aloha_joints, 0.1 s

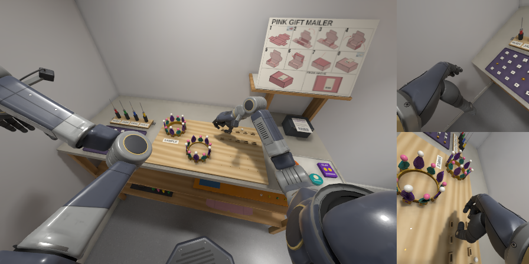R joints 45 52 -46 80 55 -82 -32, 582 -261 84, 4 -4 -100, 77 64 1, 14, tips 17 26 107, 18 68 108, 7 43 74, -10 41 66, -22 40 58. L joints -17 83 50 86 -70 -92 -10, 535 404 279, 0 0 -100, -64 -77 0, 96, tips 15 12 123, 21 -106 124, 4 -106 125, -13 -107 122, -28 -104 102. Torso joints 577. Base. Camera 113 -19 590, 68 -16 -71, -23 -97 0
[-0.290, 1.448, 0.880, 1.506, -1.227, -1.607, -0.179, 1.00, 0.015, 0.012, 0.123, 0.021, -0.106, 0.124, 0.004, -0.106, 0.125, -0.013, -0.107, 0.122, -0.028, -0.104, 0.102, 0.777, 0.900, -0.795, 1.393, 0.969, -1.428, -0.555, 0.15, 0.017, 0.026, 0.107, 0.018, 0.068, 0.108, 0.007, 0.043, 0.074, -0.010, 0.041, 0.066, -0.022, 0.040, 0.058, 0.577, 0.000, 0.000, 0.000]

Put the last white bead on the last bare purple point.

[-0.290, 1.448, 0.880, 1.506, -1.227, -1.607, -0.179, 1.00, 0.015, 0.012, 0.123, 0.021, -0.106, 0.124, 0.004, -0.106, 0.125, -0.013, -0.107, 0.122, -0.028, -0.104, 0.102, 0.814, 0.951, -0.752, 1.180, 1.079, -1.396, -0.902, 0.15, 0.017, 0.026, 0.107, 0.017, 0.068, 0.108, 0.007, 0.043, 0.074, -0.010, 0.040, 0.066, -0.021, 0.039, 0.059, 0.577, 0.000, 0.000, 0.000]
